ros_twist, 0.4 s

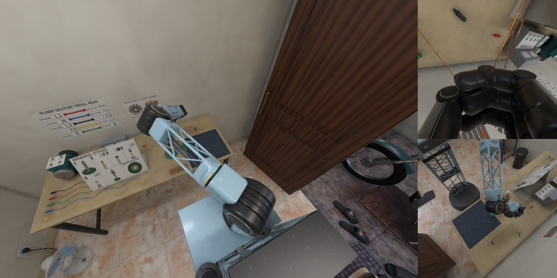R 947 198 209, 37 64 -67, -38 77 52, 0, tips 0 9 158, 30 -25 123, 0 -18 120, -30 -25 119. Base. Camera 10 171 1092, 57 -26 -78, -42 -91 0

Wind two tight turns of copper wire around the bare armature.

twist: {linear: {x: -0.025, y: -0.015, z: 0.116}, angular: {x: -0.27, y: -0.43, z: 0.09}}
gripper: {position: 0.000}
thumb: {thumb_x: 0.000, thumb_y: 0.002, thumb_z: -0.002}
index: {index_x: 0.000, index_y: 0.000, index_z: 0.000}
middle: {middle_x: 0.000, middle_y: 0.000, middle_z: 0.000}
ring: {ring_x: 0.000, ring_y: 0.000, ring_z: 0.000}
cmd_vel: {linear: {x: 0.000, y: 0.000}, angular: {z: 0.000}}
